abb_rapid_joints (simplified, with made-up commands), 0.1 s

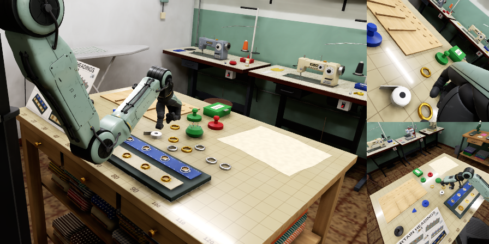R joints -71 19 101 6 -84 -8, 236 577 71, -1 -1 -100, 17 99 -2, 30, tips 22 22 128, 22 89 130, 8 53 90, -14 48 80. Torso joints 704. Base. Camera 540 -622 595, -18 91 -37, 97 22 7
MoveAbsJ [-71.1,18.8,101.1,5.6,-84.2,-7.8], v10, fine, tool0;
g_MoveTo 29.8;
Set_thumb [21.7,22.3,128.3];
Set_index [22.1,89.5,130.4];
Set_middle [8.2,52.8,89.7];
Set_ring [-13.7,48.3,79.7];
Set_torso [703.9];
Set_base [0.0,0.0,0.0];

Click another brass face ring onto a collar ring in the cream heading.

MoveAbsJ [-69.5,21.3,93.2,6.5,-78.2,-9.8], v400, fine, tool0;
g_MoveTo 30.4;
Set_thumb [21.6,22.2,128.3];
Set_middle [8.3,52.8,89.8];
Set_ring [-13.7,48.0,79.0];
